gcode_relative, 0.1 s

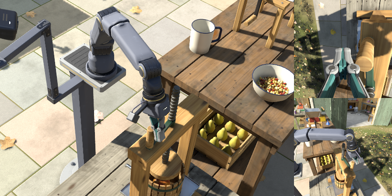R 610 -257 1208, 31 -8 -95, -95 -1 -31, 0. Camera 1045 -931 2193, -41 56 -72, 76 64 6

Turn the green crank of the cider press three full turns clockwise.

G91 G1 X-24.5 Y-0.5 Z0.6 A0.0 B0.0 C0.0 S1.0
